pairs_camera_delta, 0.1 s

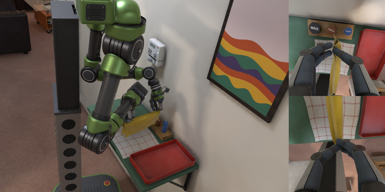R -95 125 1462, -12 82 55, 52 53 -67, 0, tips 0 3 142, 12 6 147, -12 17 145. L 75 82 1563, 2 77 64, 53 53 -66, 0, tips 0 -3 142, 12 -19 146, -12 -19 146. Base. Camera 1929, 13 -82 -56

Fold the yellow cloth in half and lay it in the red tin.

R: position x=+0 y=+0 z=+0 rotation rx=-0.1 ry=+0.0 rz=+0.0 thumb thumb_x=+0 thumb_y=+10 thumb_z=-6 index index_x=+0 index_y=-17 index_z=-8 middle middle_x=+0 middle_y=-4 middle_z=-1 | L: position x=+0 y=+0 z=+0 rotation rx=+0.0 ry=+0.1 rz=-0.1 thumb thumb_x=+0 thumb_y=-9 thumb_z=-5 index index_x=+0 index_y=+9 index_z=-3 middle middle_x=+0 middle_y=+12 middle_z=-4 | base forward=+19 left=-51 turn_left=+0.1
